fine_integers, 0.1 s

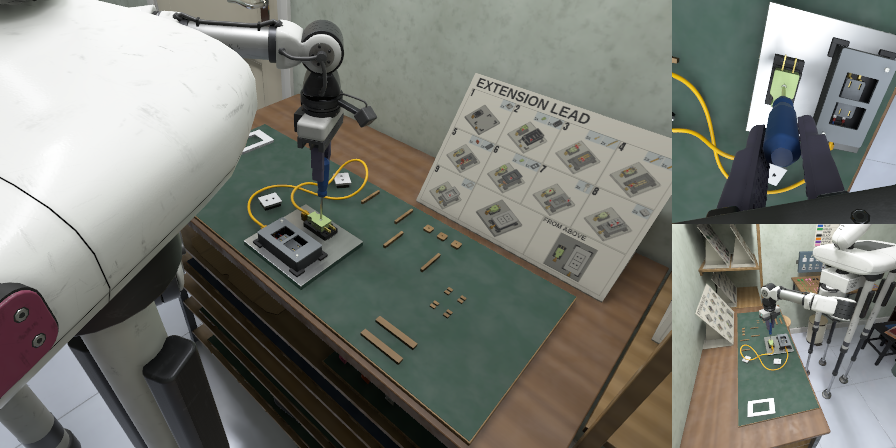R 629 -77 169, 0 0 -100, -100 -7 0, 22. Base. Camera -12 -348 636, 71 27 -65, 37 -93 2
62915,-7664,16935,-22928,21436,63,2180,0,0,0

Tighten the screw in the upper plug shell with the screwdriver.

62916,-7664,17035,-22928,21436,63,1255,-9,6,1
